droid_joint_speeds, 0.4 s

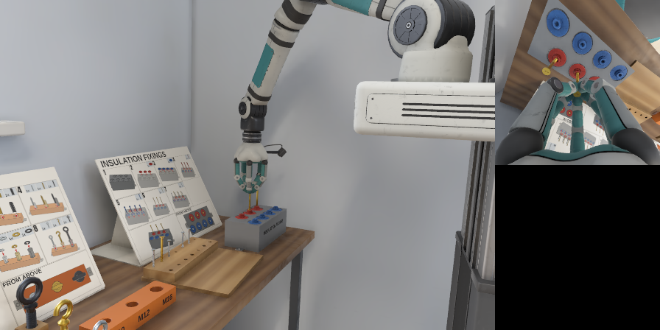R joints 37 58 88 0 33 -103, 524 -346 156, 0 0 -100, 39 92 0, 0, tips 0 -8 144, 7 -2 144, 4 7 144, -5 7 144, -8 -2 144. Torso joints 864. Base. Camera 99 858 432, 34 -93 -15, -94 -35 3

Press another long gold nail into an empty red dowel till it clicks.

[0.01, 0.10, -0.06, 0.00, -0.04, 0.00, 1.00, 0.000, 0.000, 0.000, 0.000, 0.000, 0.000, 0.000, 0.000, 0.000, 0.000, 0.000, 0.000, 0.000, 0.000, 0.000, 0.000, 0.000, 0.000, 0.000]
